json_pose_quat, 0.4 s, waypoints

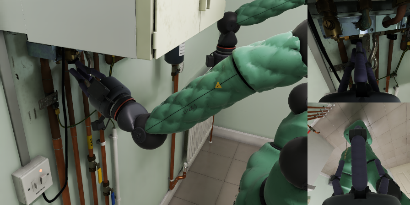R 315 -180 1013, 0 0 -100, 0 -100 0, 102. L 570 283 1200, 91 -23 34, -34 -88 33, 13. Camera 116 807 1439, 39 -81 -44, -90 -44 1
{"right": {"position": [0.315, -0.180, 1.013], "rotation": [0.001, 1.000, 0.000, -0.001], "gripper": 0.102}, "left": {"position": [0.570, 0.283, 1.200], "rotation": [0.242, 0.574, 0.031, 0.782], "gripper": 0.013}}

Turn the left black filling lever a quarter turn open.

{"right": {"position": [0.316, -0.180, 1.013], "rotation": [0.000, 1.000, 0.000, 0.000]}, "left": {"position": [0.580, 0.277, 1.200], "rotation": [0.240, 0.574, 0.029, 0.783]}}
